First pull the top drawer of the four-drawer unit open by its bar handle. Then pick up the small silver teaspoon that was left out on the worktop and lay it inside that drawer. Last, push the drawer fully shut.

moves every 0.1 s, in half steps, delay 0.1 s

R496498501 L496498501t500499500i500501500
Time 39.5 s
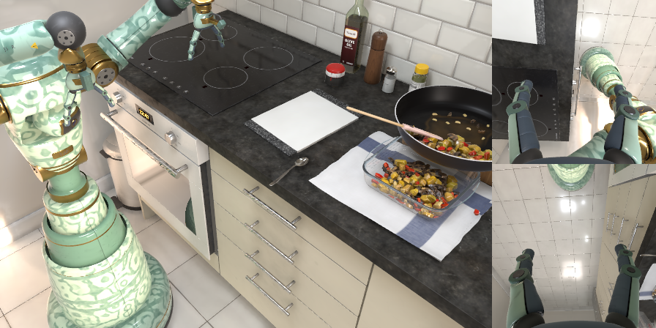C540 R420620442500600500574500568083t500451596i500549597e359590428 L475618504500600500426500432083t500550596i500451597e448604553

L497508492501500497500t500490500i500512500
L498524482503502491500t500488500e512512492
L498546469506504485500t500489500i500511500e521524487
R497500499 L501564458508504480500t500492499i500510499e525530481
L502576449509504476500t500494500i500511500e525524473
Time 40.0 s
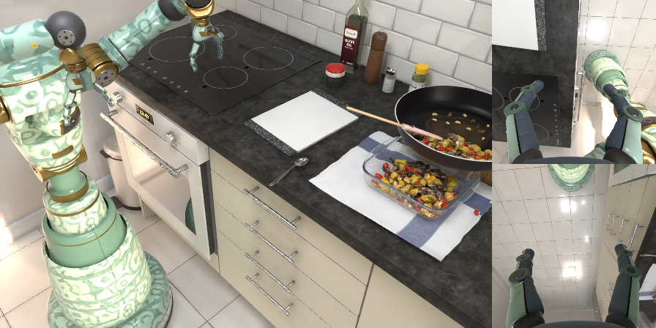C540 R420620442500600500574500568083t500451596i500549597e359590429 L476626499508600503426508434064t500537597i500463597e450607552

L503582444510504473500t500495500i500511500
L500586443510504473500t500495500i500511500
L500586443510504473500t500494500i500505500
L502586442510506473500t500493500i500505500
L504586442512506473500t500492500
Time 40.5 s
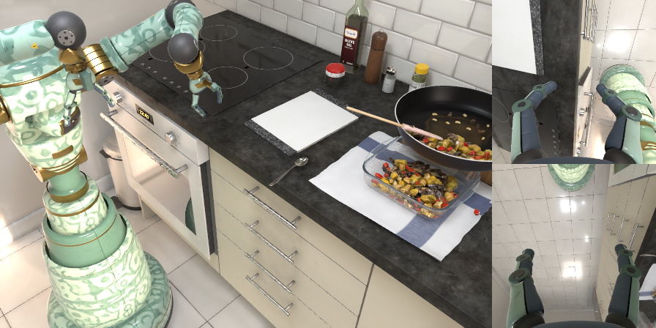C540 R420620442500600500574500568083t500451596i500549597e359590429 L478649484532594512428532439041t500529596i500476597e456611543

L504588442512506473500t500497500i500511498e520520422
L505588444510504473500t500482495i500530487e522538419
L507588451510504473500t500491498i500512497e517544423
L512590460510506472500t500501500i500491502e513552430
L520592470510506472500e512568439
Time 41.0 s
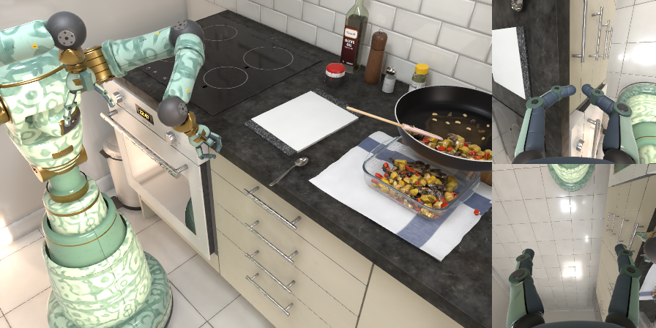C540 R420620441500600500574500568083t500451596i500549597e359590429 L481673470555581520436556447006t500513594i500496591e461617523

L525596481510504473500t500507502e508574447
Re504504499 L530596488510504473500e501580453
L532592489511506475500e498584461
L537584498508504479500e494580470
L546572506507502483500e492568484
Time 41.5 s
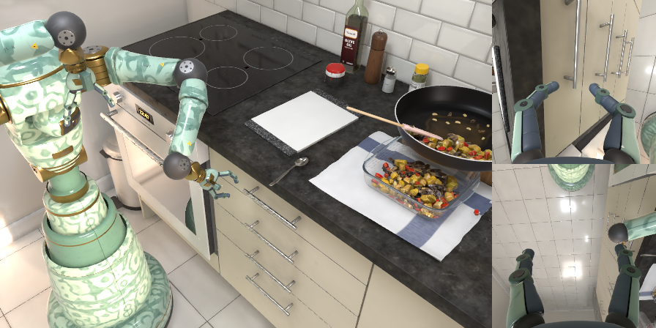C540 R420620441500600500574500568083t500451596i500549597e359590429 L489699465573564524450574456032t500522597i500479597e462637510

L553556514505502490500e494552494
L558542521
L554530524499500498500
L545524521t500499500i500501500
L532518515t500495500i500505500
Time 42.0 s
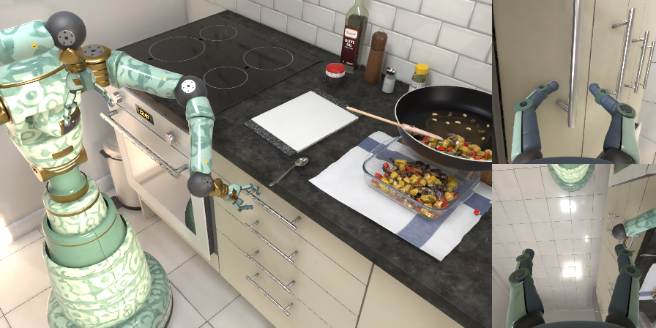C540 R420620442500600500574500568083t500451596i500549597e359590429 L504712469578558525455579458032t500522597i500479597e461650509

L520512508
L509506503t500495500i500505500
L503500501t500493498i500510497
Lt500482492i500525488
Lt500501500i500500501
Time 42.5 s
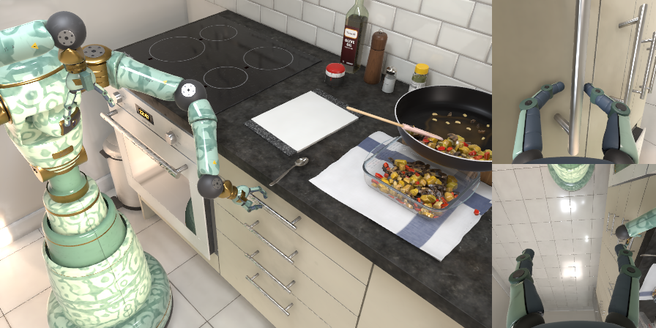C540 R420620442500600500574500568083t500451596i500549597e359590429 L509715471578558525455579458016t500514596i500487596e461652509

Lt500505502i500493503
Lt500509503i500486505
Lt500504501i500493501
L494496500t500501500i500498500
L494494500
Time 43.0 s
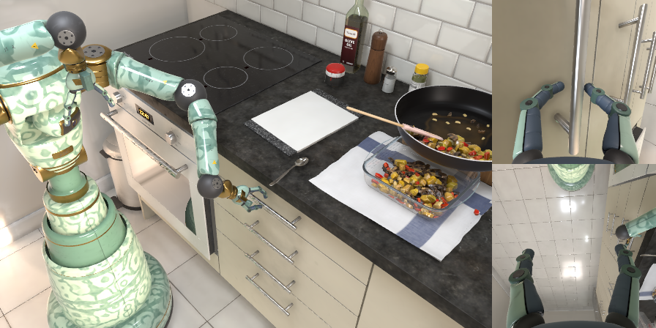C540 R420620442500600500574500568083t500451596i500549597e359590429 L509715471578558525455579458021t500516596i500484597e461652509

hold
hold
hold
L496500499t500497499i500505499
L493502498t500487495i500519492
Lt500496500i500504500
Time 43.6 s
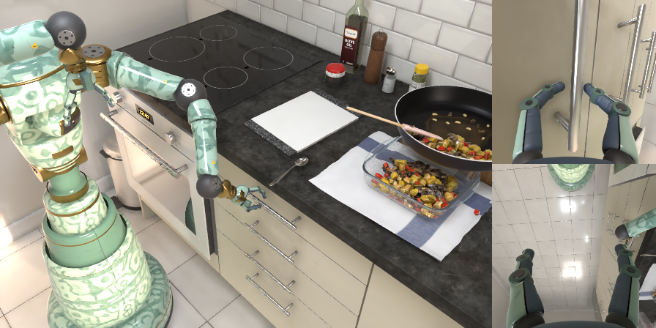C540 R420620442500600500574500568083t500451596i500549597e359590429 L508715471578558525455579458017t500515596i500487596e461652509

L496498499t500498501i500502501
Lt500499500i500504499
Lt500481490i500526482
Lt500471476i500536460
Lt500471473i500535454
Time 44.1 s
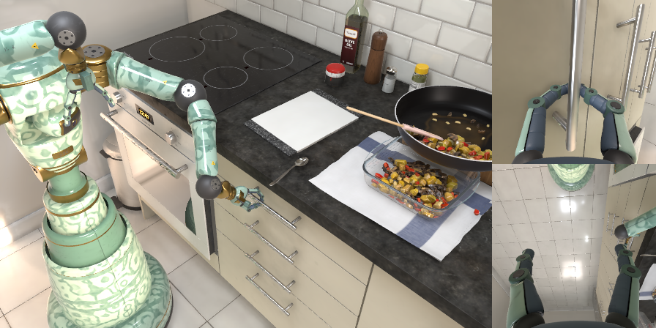C540 R420620442500600500574500568083t500451596i500549597e359590429 L508715471578558525455579458000t500505594i500496594e461652509

R494498500 Lt500473474i500533456
Li500532457
L489492493t500508504i500498504
L484492489i500499504
L472492478i500499504
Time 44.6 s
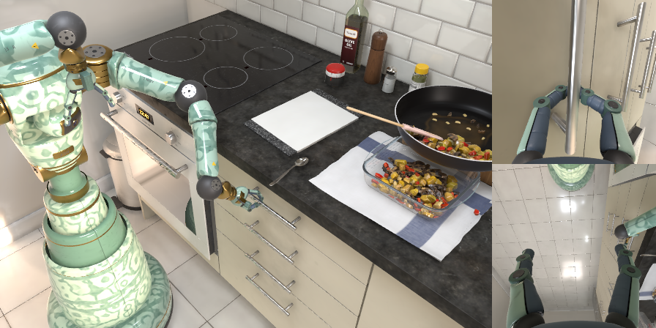C540 R420620442500600500574500568083t500451596i500549597e359590428 L508716470578558525455579458000t500505594i500499595e460653509

L462496468t500487493i500520485
L449496454t500472479i500540457
L437496443t500469469i500544434e482504451
L446496452t500481481
Lt500482482
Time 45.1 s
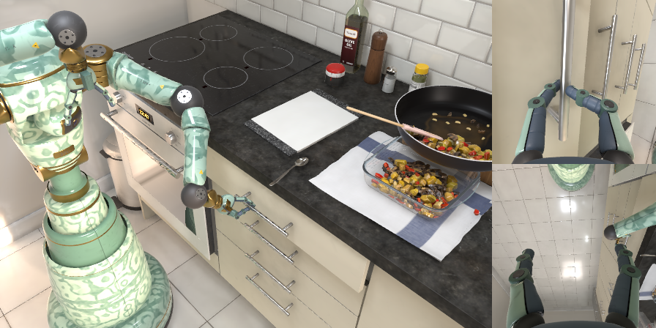C540 R420620441500600500574500568083t500451596i500549597e359590428 L497715461577558525455579458002t500497589i500484601e458653503

L498496501
Li500544435
R499498503
hold
L498498501500500500500
R499500503
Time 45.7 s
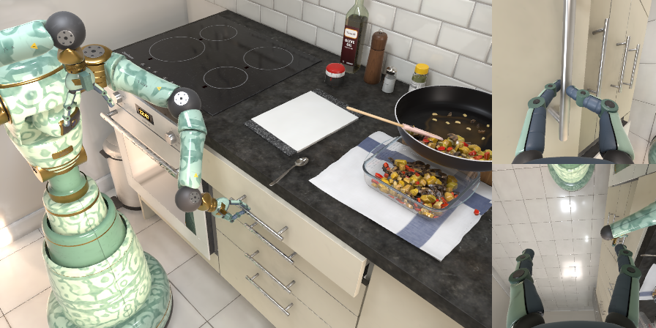C540 R420620441500600500573500568083t500450596i500549597e359590428 L496715460577558525455579458003t500497589i500484601e457653501

R499500503
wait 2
L499498503t500487489i500546458
Lt500497498i500525490
Lt500501500i500498500
Lt500503500i500496499
Lt500507502i500492498
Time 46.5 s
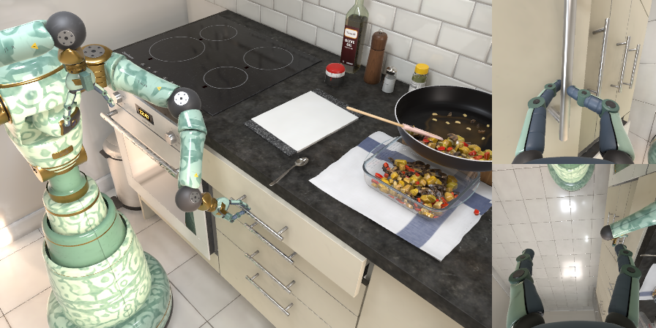C540 R420620442500600500574500568083t500450596i500549597e359590428 L496715460577558525455578458004t500498589i500484601e457654501

Lt500522506i500489495
Lt500523506i500494496
Lt500514504i500500497
Li500503499
Lt500500501i500504500
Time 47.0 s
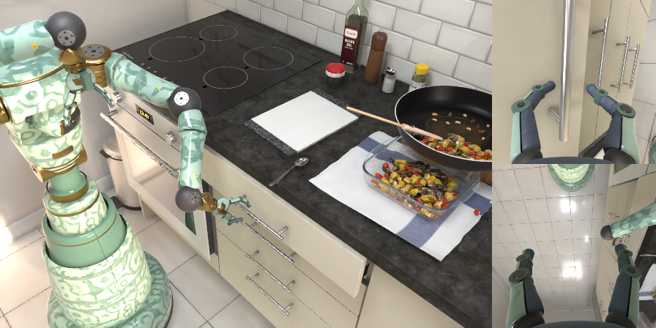C540 R420620442500600500574500568083t500450596i500549597e359590428 L496715460577558525455578458034t500520595i500475597e457654501

hold
hold
L499496503501500497500i500501500
L503496508506504492500
L506498511511506484500
L507500515516508478500
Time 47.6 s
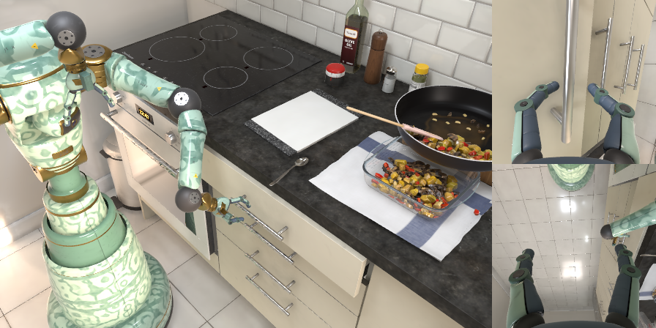C540 R420620442500600500574500568083t500450596i500549597e359590428 L497715461580554525457582461030t500520596i500479597e457654501

L505498515518510473500e491526499
L501498515518510473500e491532503
L498500513516508473500t500495500i500505500e490530501
L497498511516508478500
L497498509513506483500i500505500
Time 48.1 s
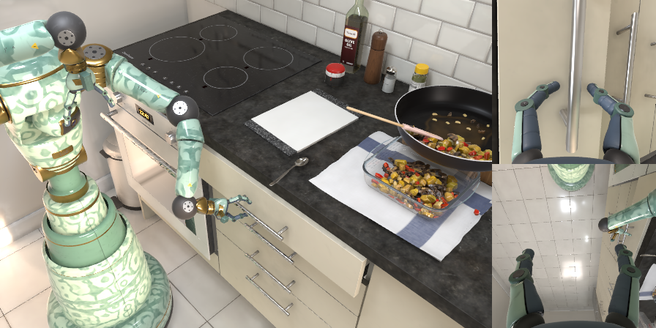C540 R420621442500600500574500568083t500450596i500549597e359590428 L498715464592529525476595478026t500518596i500481597e456660501

Lt500492498i500511497
Lt500499500i500501500
Lt500498500i500501500
Lt500497501i500502501
hold
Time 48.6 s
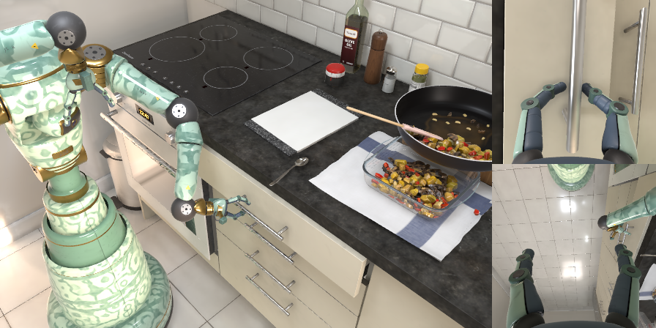C540 R420620442500600500574500568083t500450596i500549597e359590428 L498715465594523524481597483016t500513596i500487596e455661500

Lt500496500i500504500
Lt500495500i500504500
Lt500495500i500504500
Lt500495500i500504500
Lt500495500i500505500
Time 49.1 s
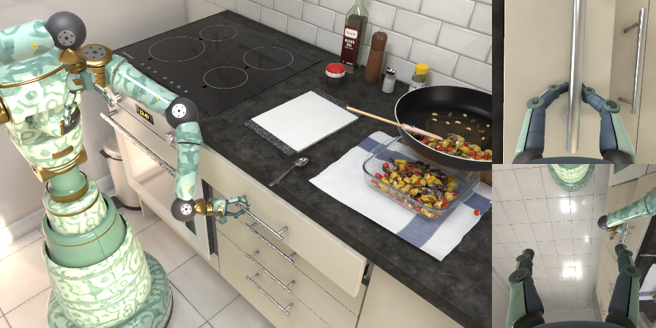C540 R420620442500600500574500568083t500450596i500549597e359590428 L498715465594523524481597483003t500506596i500492597e455661500

Li500505500
Lt500499500i500505500
Lt500493496i500510495
Lt500481486i500526480
Lt500480486i500526479
Lt500487493i500516490
Lt500497498i500503498
L496496499
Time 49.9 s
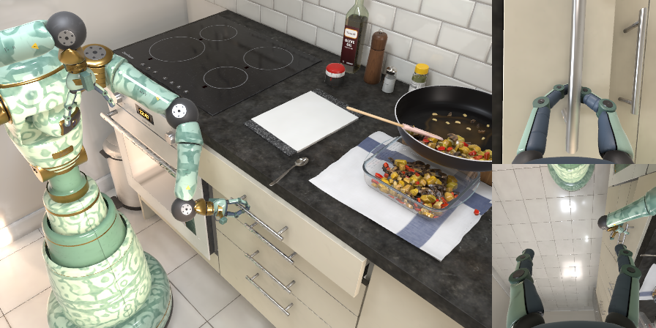C540 R420620442500600500574500568083t500450596i500549597e359590429 L498715465594523524481597483000t500503596i500497596e455661500

L492496496t500497498i500503498
L486498490
L477498482
L466496473t500486492i500518489
L454496463t500475479i500533466
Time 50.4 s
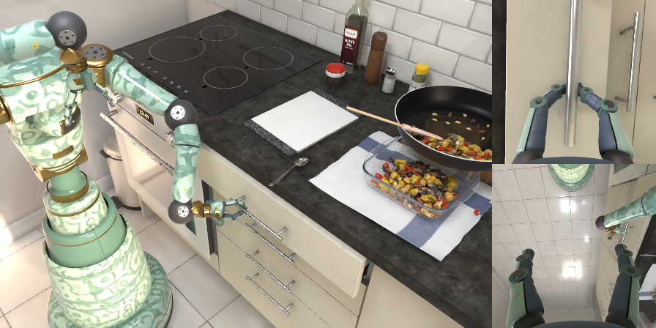C540 R420620442500600500573500568083t500450596i500549597e359590429 L495715463594523525481597483000t500504596i500494597e454662499

L447496454t500469465i500535445
L442496452t500470466i500534449
L439496451i500533452e463510453
L439496451t500470467i500534453e460508450
L439494451
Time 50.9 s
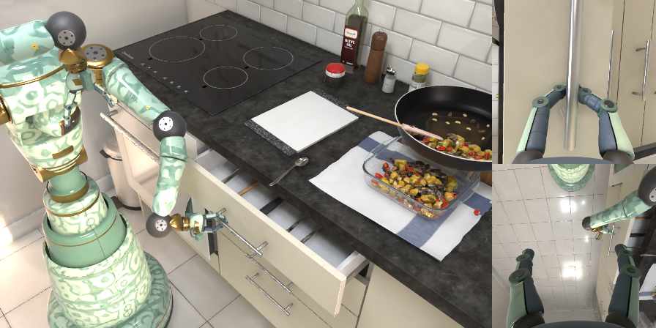C540 R420620442500600500574500568083t500450596i500549597e359590428 L482715450594523524481597483000t500502595i500499594e447665490

L439496451
L439496451
L439496451
L441496454
L447496461
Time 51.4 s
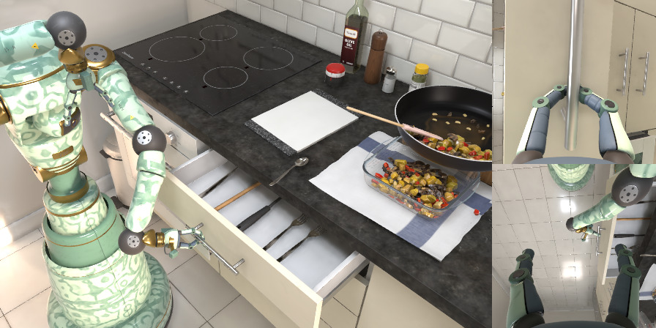C540 R420620442500600500574500568083t500450596i500549597e359590429 L468715437594523524481597483000t500503595i500499594e436668479

L458496468t500469469i500533456
L470496478t500479484i500526476
L479496488t500500497i500505496
Lt500517501i500482503
Lt500517501i500481503
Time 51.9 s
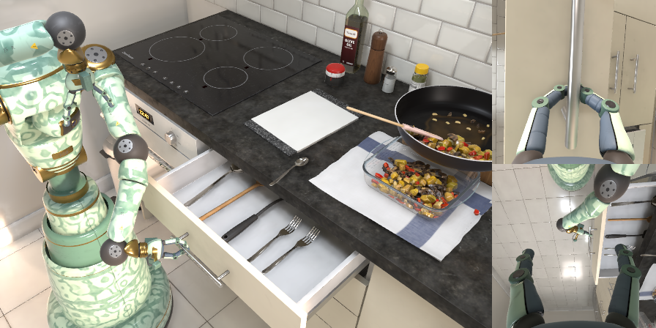C540 R420620441500600500574500568083t500450596i500549597e359590429 L460715431594523524481597483000t500505595i500498594e425670473

Li500482503
hold
Li500496500
hold
L501498504
L502500506
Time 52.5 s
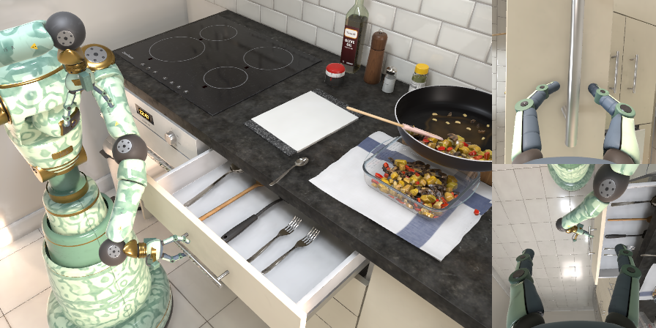C540 R420620441500600500574500568083t500450596i500549597e359590429 L460715430594523524481597483030t500521596i500480597e424670473

hold
hold
hold
L487494500
L476490497
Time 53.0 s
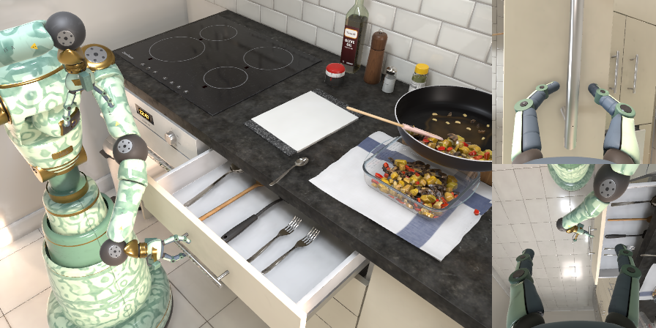C540 R420620441500600500574500568083t500450596i500549597e359590429 L460715431594523524481597483030t500521596i500480597e425670473

L466480494502502499500
L462470494505506503500e503478491
L469452496511510507500e526460496
L485432499516516511500e549446503
L503414503523522518500e568430513
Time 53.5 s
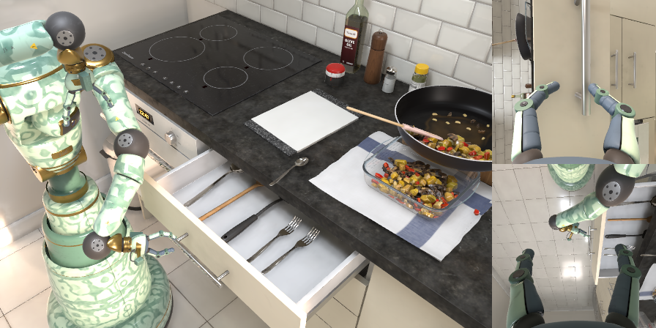C540 R420620441500600500574500568083t500450596i500549597e359590428 L452707428595525520476597490030t500521596i500480597e427665472

L516402510526526521500e573420524
L532408519528528520500e570412534
L545424527528528520500e563408542
L561442539530528520500
L575456549530528520500
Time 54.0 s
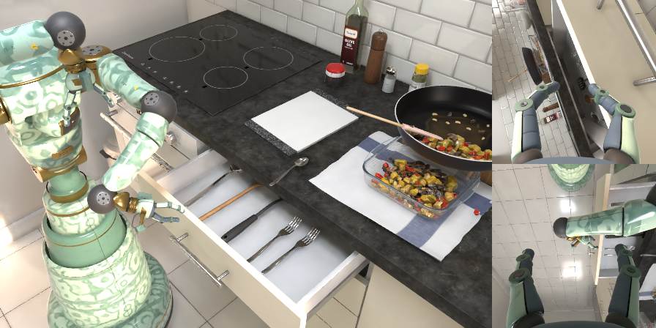C540 R420620441500600500574500568083t500450596i500549597e359590428 L460685432592540505460589522030t500521596i500480597e445643479

L583464555528528522500
L586468556528528522500
L586468556530528520500
L586468556530528520500t500495500i500505500
L587474558528528520500t500490498i500515496
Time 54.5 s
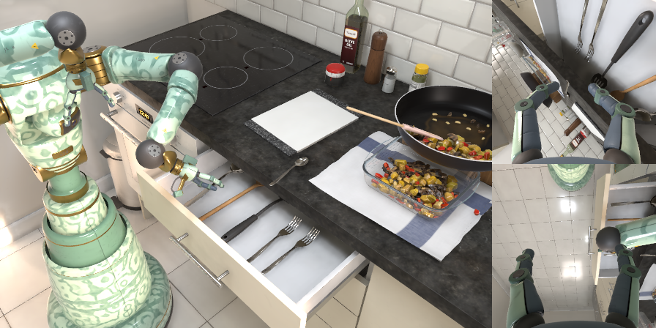C540 R420620442500600500574500568083t500450596i500549597e359590428 L483676447582557495454570556030t500521596i500480597e460630504

L587480558528528520500t500496500i500504500
L587486558530528520500t500486495i500520492e505488559
L587490558530530522500t500502501i500496502e502490544
L588490557530530522500
L587492558530528520500
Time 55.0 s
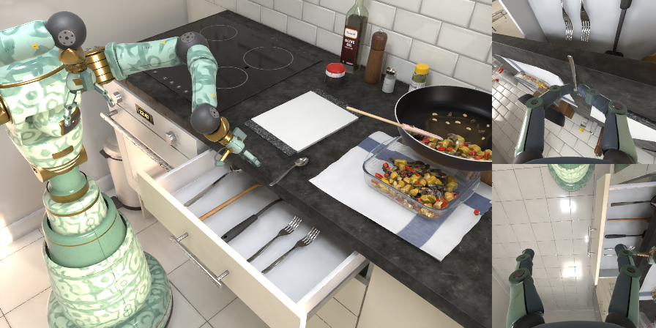C540 R420620442500600500574500568083t500450596i500549597e359590428 L507673463567574493462542582007t500510595i500493594e463626524

L581494555529528518500
L576494551527526516500
L560494541521522514500
L541496529516516511500
L520496516
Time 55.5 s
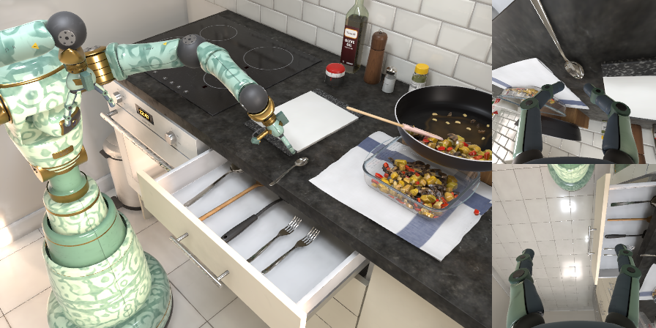C540 R420620442500600500574500568083t500450596i500549597e359590428 L528672476553585498477517596020t500516596i500485597e463628525

L504496505503504501500
hold
hold
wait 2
L494498500
L493498498
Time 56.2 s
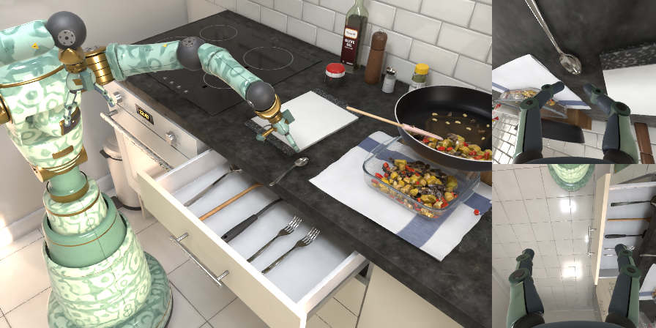C540 R420620442500600500574500568083t500450596i500549597e359590428 L530672477551586498479514597020t500516596i500485597e463629523

hold
hold
hold
L500510500
L504522501502498499500
L509532501
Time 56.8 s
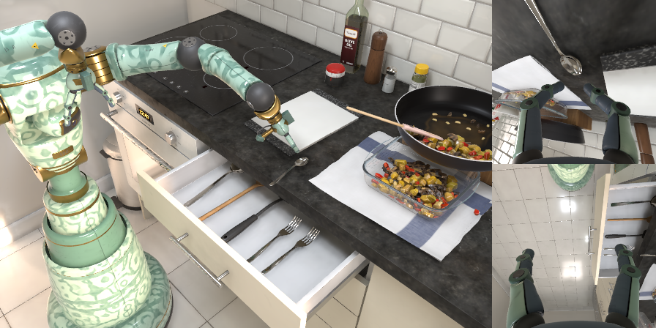C540 R420620442500600500574500568083t500450596i500549597e359590428 L530673477551586498479514597020t500516596i500485597e463629523

L510536499
L506534500
L501526502
L498518501
L496512501
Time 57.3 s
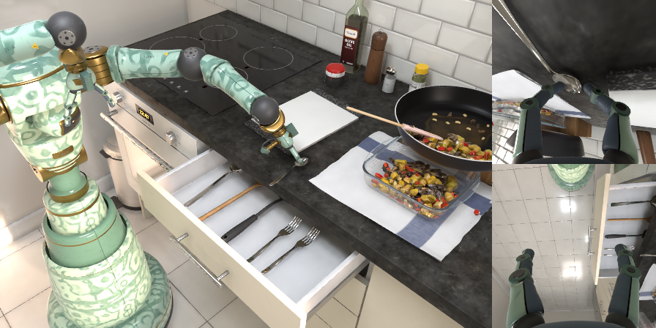C540 R420620442500600500574500568083t500450596i500549597e359590428 L533682477551586500478513597020t500516596i500485597e464634519

hold
hold
L496504499500498500500t500496501i500505500
hold
Li500505500
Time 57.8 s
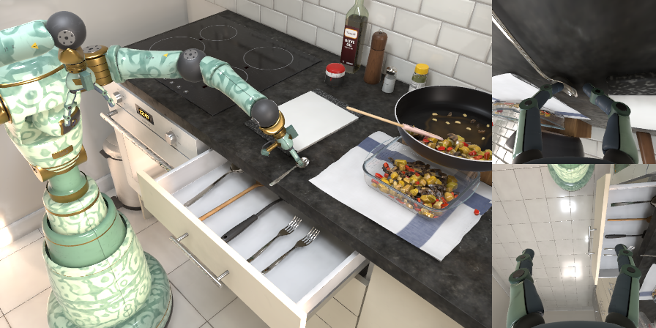C540 R420620442500600500574500568083t500450596i500549597e359590428 L533683477552585500478513597020t500515596i500484597e464635519

Lt500495500i500506500
Lt500494500i500506500
hold
Lt500499500i500506500
L497506503
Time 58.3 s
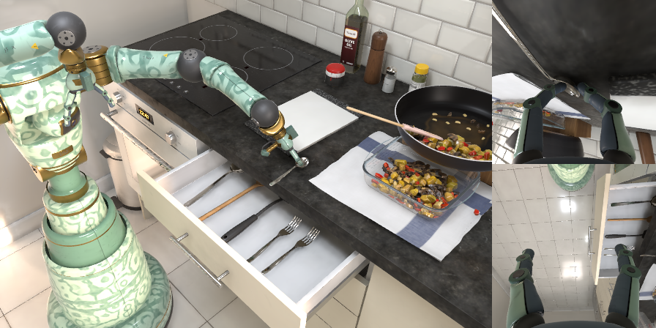C540 R420620442500600500574500568083t500450596i500549597e359591428 L533683476552585499478514596011t500508597i500487597e464635518

Li500507499
Li500507499
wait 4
Lt500494498i500507498
Lt500486493i500519491
Lt500479488i500529482
Lt500478486i500532479
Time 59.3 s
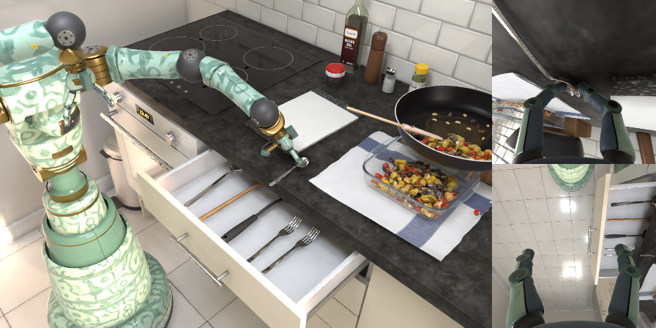C540 R420620442500600500574500568083t500450596i500549597e359591428 L533683476552585499478514596009t500508597i500488597e464635518

Lt500481488i500530480
Li500528482
Lt500483489i500524485
Lt500484489i500522487
hold
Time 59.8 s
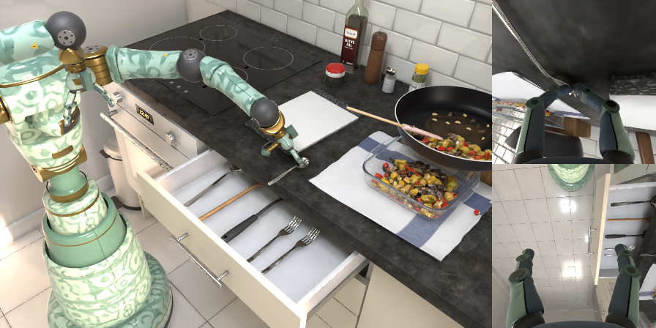C540 R420620442500600500574500568083t500450596i500549597e360591428 L533683476552585499478514596000t500505596i500494594e464635518

L494500502
L494490502e497490497
L492476501
L487460500
L474452498503496501500t500487493i500513494
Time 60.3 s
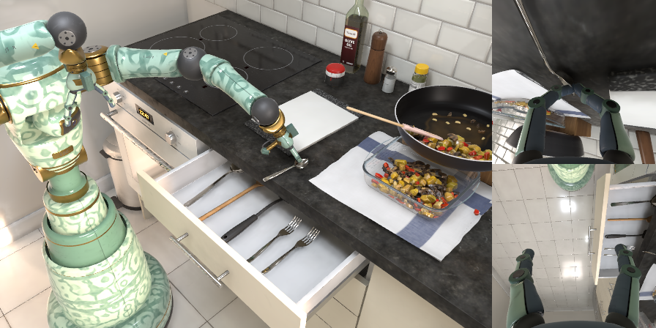C540 R420620441500600500574500568083t500450596i500549597e359590428 L532681476552586500478514597000t500504595i500497593e464633519

L455456492504492501500t500492496i500506498
L434470486505490503500
L414488482508486504500i500507497
L405500479509484503500i500509496e495478497
L400504478509482501500
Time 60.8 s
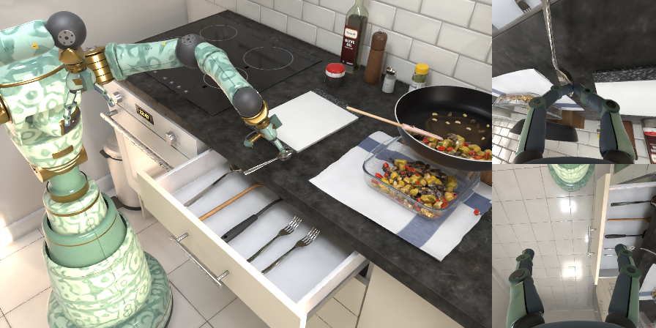C540 R420620442500600500574500568083t500450596i500549597e359590428 L519672473550587507470509595000t500504595i500495594e463627523

L402506478508482504500
L409506480508484504500
L421504484507486502500
L439502487505490503500
L461502492503494501500
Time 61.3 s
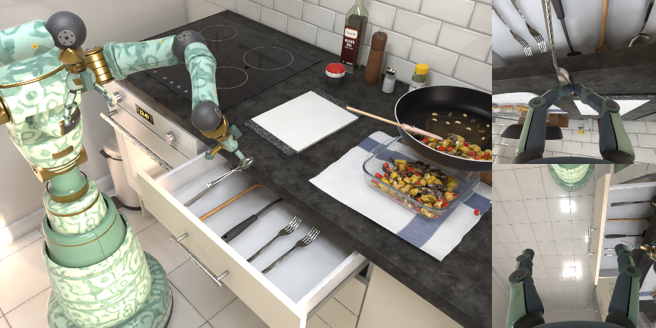C540 R420620442500600500574500568083t500450596i500549597e359591429 L495674468546586521456501590000t500504595i500495594e462623520

L482500497
L494498500
hold
hold
L498518501
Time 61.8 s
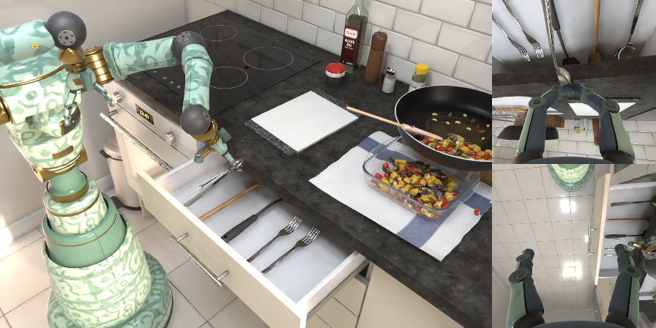C540 R420620442500600500574500568083t500450596i500549597e359591429 L490675467545586523454500589000t500504595i500495594e462623518

L499542503e502514487
L501566504
L501584504
L499594504
L499592503
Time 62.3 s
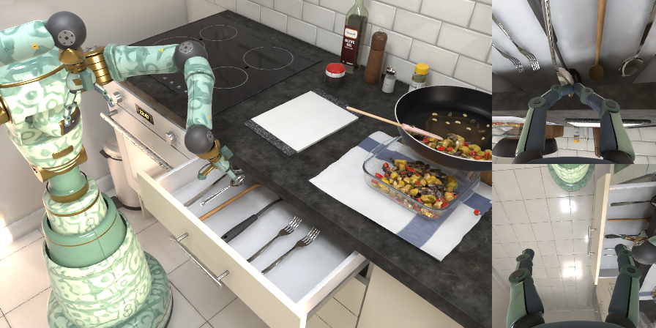C540 R420620442500600500574500568083t500450596i500549597e359590428 L491691468545586523454500589000t500504595i500495594e463628516

L498586501
L498578501
L496566501t500493497i500510495
L496554501
L498540501
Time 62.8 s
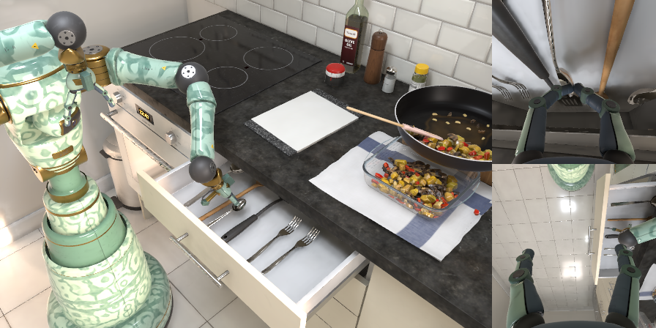C540 R420620442500600500574500568083t500450596i500549597e359590428 L491713468545586523454500589000t500504595i500496594e462641511

L498528501
L496518501
L496512501t500494497i500507497
Lt500498499i500503499
Lt500500499i500499501
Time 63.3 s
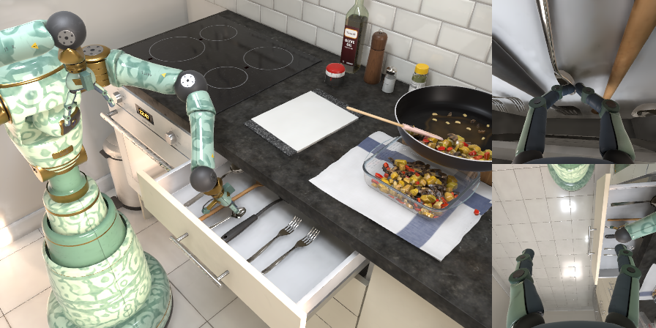C540 R420620442500600500574500568083t500450596i500549597e359590428 L491719468545586523454500589000t500506596i500496594e462646509

Lt500502500i500496501
Lt500504500i500494501
L498498501t500509500i500488502
Li500491502
hold
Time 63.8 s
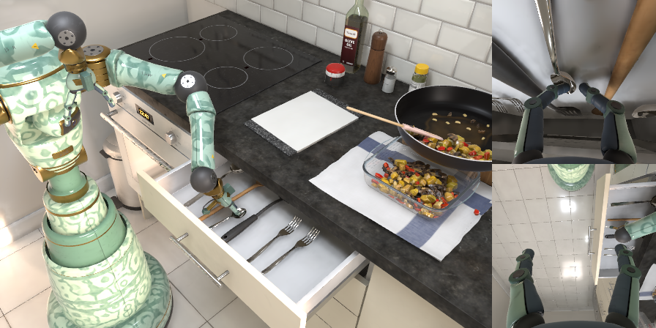C540 R420620442500600500574500568083t500450596i500549597e359590428 L491720468545586523454500589013t500513596i500489595e462646509

Lt500502500
hold
hold
Li500499500
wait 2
L498480501
L498460501
L495438497499498498500
